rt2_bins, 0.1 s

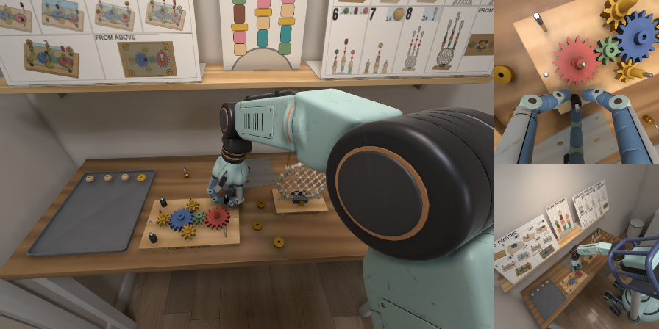R 498 247 35, -8 19 -98, 77 64 6, 23, tips 0 -20 146, 17 10 146, -17 9 146. Base. Head -3 42. Camera 105 206 518, 74 -4 -67, -5 -100 0

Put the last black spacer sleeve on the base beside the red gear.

0 128 128 131 128 128 128 211 128 128 128 128 128 128 128 128 128 128 128 128 128 128
